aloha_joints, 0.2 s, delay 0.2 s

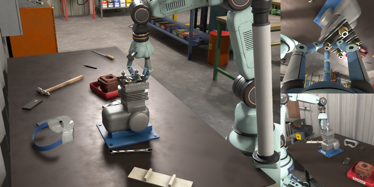R joints -28 1 95 -12 79 66, 374 146 264, 2 -14 -99, 81 -58 9, 27, tips 0 -21 146, 19 11 147, -18 11 146. Torso joints 207. Base. Camera -22 1242 711, 32 -86 -41, -94 -34 0
[-0.483, 0.009, 1.654, -0.218, 1.374, 1.150, 0.19, 0.000, -0.021, 0.146, 0.019, 0.011, 0.147, -0.018, 0.011, 0.146, 0.207, 0.000, 0.000, 0.000]

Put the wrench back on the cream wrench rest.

[-0.484, 0.006, 1.645, -0.218, 1.386, 1.148, 0.19, 0.000, -0.022, 0.146, 0.019, 0.010, 0.147, -0.018, 0.010, 0.146, 0.207, 0.000, 0.000, -0.001]
